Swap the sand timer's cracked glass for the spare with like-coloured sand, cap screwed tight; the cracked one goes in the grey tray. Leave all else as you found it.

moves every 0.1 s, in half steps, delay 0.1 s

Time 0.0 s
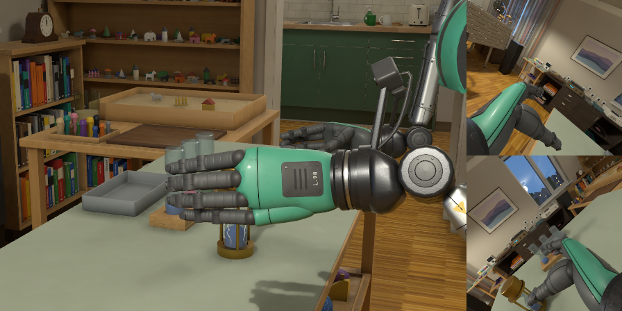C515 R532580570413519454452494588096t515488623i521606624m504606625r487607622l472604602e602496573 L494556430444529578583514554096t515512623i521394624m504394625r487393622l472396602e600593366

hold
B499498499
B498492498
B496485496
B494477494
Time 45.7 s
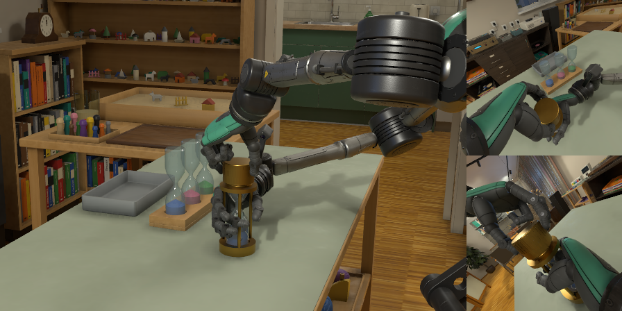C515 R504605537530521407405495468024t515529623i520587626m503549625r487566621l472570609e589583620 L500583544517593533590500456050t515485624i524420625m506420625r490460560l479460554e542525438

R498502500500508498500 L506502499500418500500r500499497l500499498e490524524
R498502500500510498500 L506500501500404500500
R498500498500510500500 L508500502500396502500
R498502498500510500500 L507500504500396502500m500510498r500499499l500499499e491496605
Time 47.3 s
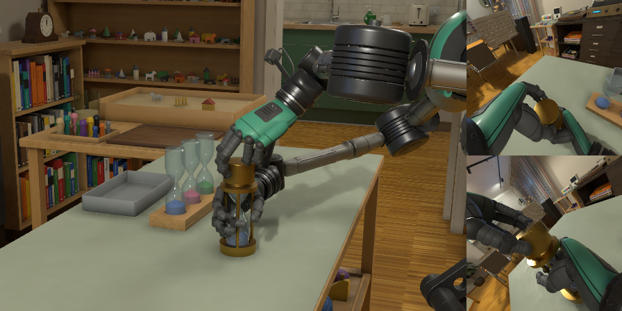C515 R503605537521521405403495477024t515529623i520587626m503549625r487566621l472570609e592583622 L501583545479593532584500555054t515488624i524419625m506419625r490458556l478458551e539529459

R500502500500492498500 L495502497500590500500t500503500i500497500m500497500e505496405
R500502498502492500500 L495500497500598498500i500498500
R502500498500490500500 L494500499500598498500r500501502l500501501
R502500500500490498500 L494502499500590498500r500501506l501502505e509506449
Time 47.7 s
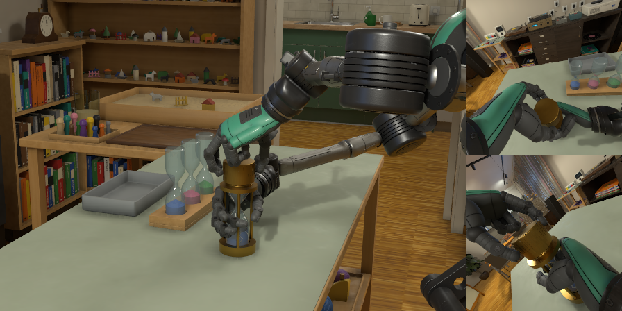C515 R504605537527521406404495472023t515530622i520587626m503549625r487567621l472569609e590583621 L500583545505593537599500488059t515491624i524416625m506417625r490459557l478458551e541531441

R500502498500492498500e487494501 L494500501502578498500t500499500l500501503
R500500500500494500500 L493496503502572498500m501500500l501502505
R500500500500494500500 L493498503502572498500r500500502l500501504
R500502500500492500500 L493500503502572498500r500500502
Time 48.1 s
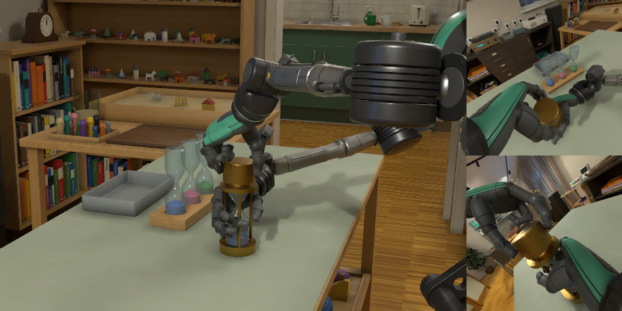C515 R504605537531521408406495467023t515530622i520587626m503549625r487567621l472569609e588583621 L500583545524593529578500437059t515490624i524416625m506417625r490460562l479461557e542534438

R500502500500492500500 L495500505500576500500r500500502e490544543
R502500500500492500500 L497498505500582500500r500500502l501500501
R502500500500492498500 L496498507500586500500r500500502
R500502500500492498500 L497500505500582500500r500500502
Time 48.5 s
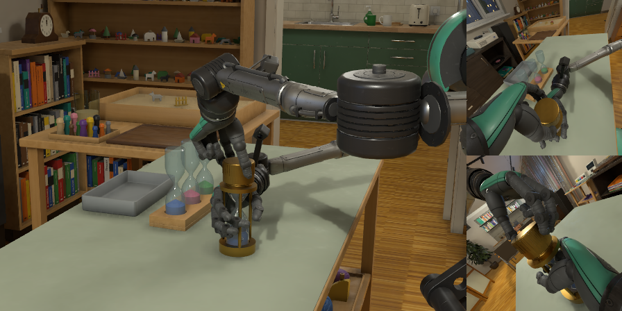C515 R505605537536521409408495462023t515530622i520587626m503549625r487567621l472569609e587583620 L499583545535593513536499407059t515490624i524416625m507417625r490460565l479461559e540541446

R500502500500494500500 L499498504502566500500
L500498502502534500500
R500500498 L498500498500510500500
hold
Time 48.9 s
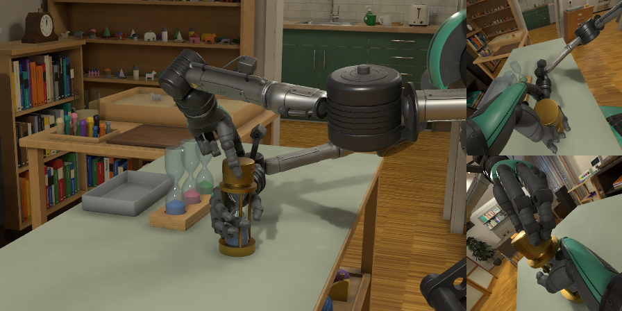C515 R505605538539521410409495459023t515530622i520587626m503549625r487567621l472569609e585583619 L499583546538593500499500400059t515490624i524416625m507417625r490460566l479461559e540543466

hold
L498500502t500495500i500504500m500504500
L500500502500498500500i500505500m500505500
L500500500500494500500t500495500i500505500m500505500
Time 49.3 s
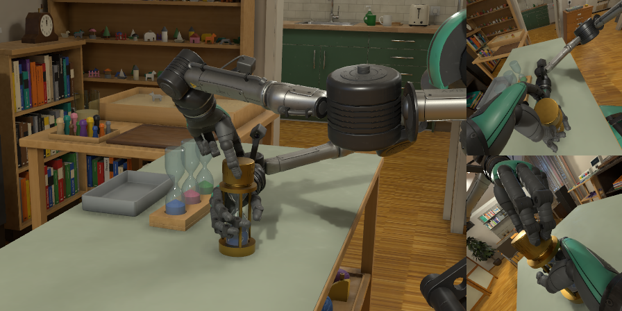C515 R505605537539521410409495459023t515530622i520587626m503549625r487567621l472569609e585583619 L499583546538593500499500400054t515488624i524419625m507419625r490460566l479461559e540543467

L498500498500490500500t500501500i500505500m499500500
R500502498500502500500 L500500498500480500500t500496500i500502500m500502500e497496458
L501500496500462502500t501488499i499505500m500506499r500500497l500500498
R500500498500506500500 L500500492500436502500t502480497i499507499m500509498
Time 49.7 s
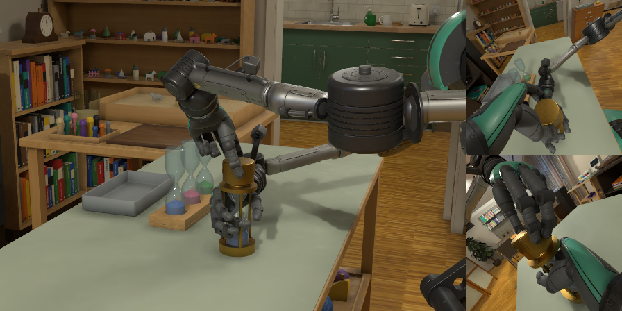C515 R505605537538521410409495460023t515530622i520587626m503549625r487567621l472569609e585583619 L499583546537593506515500401052t515487624i524421626m506420625r490460566l479461559e539543458

R498500498500508500500 L502500492500418502500t502480497i499508499r500500497l501500497e504472398
R498500498498508500500 L504502493500418500500t501480497i499510499m499510498r500500497e511446416
R500502500498508500500 L505502495502426500500r500500497l501499498e512432445
R500502500500506500500 L505502497500430500500l500500498
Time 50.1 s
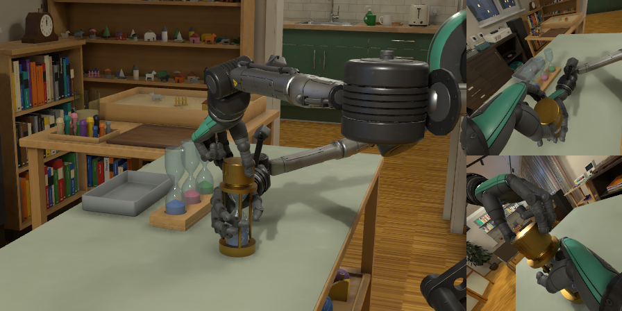C515 R504605537534521408407495465023t515530622i520587626m503549625r487567621l472569609e587583620 L499583545529593523562500422050t515486624i524421626m506421625r490460562l479461556e540537442

R500502500500506498500 L505502497500432498500m500510498r500500497l500500498
R498502500500506498500 L507502497500432498500e504466501
R498502500500508500500 L507502497500430500500r500499497l500499498e497508505
R498500498500508500500 L506498499500418500500e490522524
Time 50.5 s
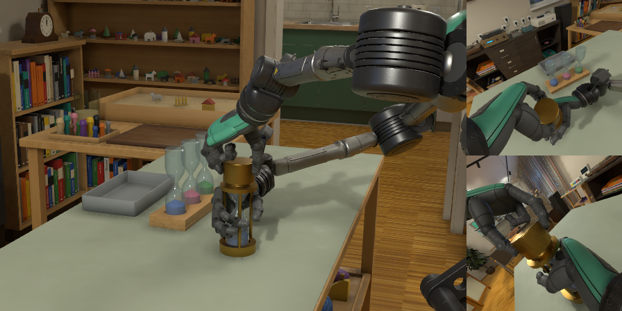C515 R504605537529521407405495469023t515530622i520587626m503549625r487567621l472569609e589583621 L500583545512593536595500468050t515485624i524421626m506420625r490460559l479460554e542526438

R498500498500508500500 L506494501500404500500
R498502500500510500500 L508492502500396502500i498511498r500499498l500499498
R498500500500510500500 L507488504500396502500e493488605
R500500500500510500500 L505486505500406502500e499492604
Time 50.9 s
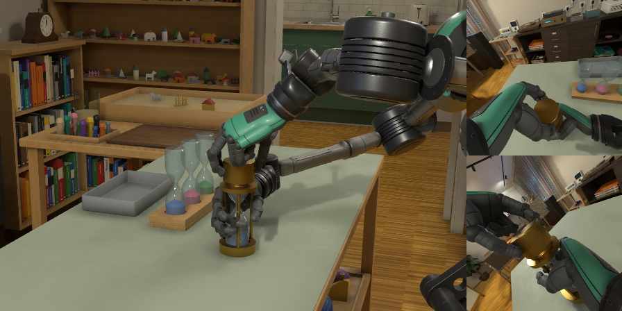C515 R503605537523521405403495476023t515530622i520587626m503549625r487567621l472569609e591583622 L500582545485592535592500540050t515486624i524421625m506420625r490459557l478459551e540526454

R500500500500508500500 L505488505498420500500t502480497r499498499e503510595
L505494503498450500500e503518560
hold
L502498498
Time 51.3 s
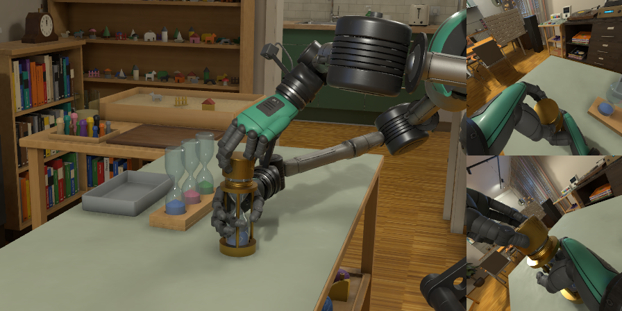C515 R503605537519521404402495479023t515530622i520587626m503549625r487567621l472569609e592583622 L501581545472592526570501571050t515486624i524421625m506421625r490457556l478459551e540528467

hold
hold
hold
Rt500503500m501496498r500499500 L500490500
R500500500t500501500m500499500r500499500 L500480500e499504496
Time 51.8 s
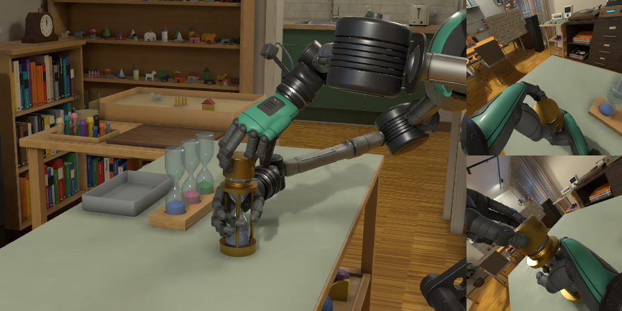C515 R503605537519521404402495479023t515530622i520587626m503549625r487567621l472569609e593583622 L501581545473592526570501571050t515486624i524421625m506421625r490457556l478459551e540528467

R500500502t500499500i500501500m500501500r500501500l500501500 L500470498500498500500
Rt500499500i500502500m500501500r500503500l500502500 L499466496
R499500504t500498500i500503500m500502499r500504500l500503500 L494464490504504501500
R499498504t500498500i500503500m500502499r500504500l500503500 L490466479505508503500
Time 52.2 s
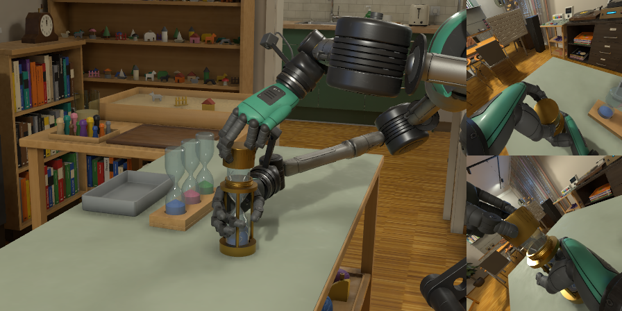C515 R503605537519521404402495479028t515527623i521589626m503551626r487568621l472570609e592583622 L501574544473592527570500571050t515486624i524421625m506421625r490457556l478459551e540526465

R499498504t500490501i500511500m500513501r500511500l501509500 L483470465507512504500
R499498504t500480501i500514498m500521500r500513500l500516501 L479472456511516507500
R499498504t500475501i500513497m501532498r500515501l501515500 L478474452513518507500
R499498504t500478501i501511496m501528499r500518500l500517497 L478474452513518507500
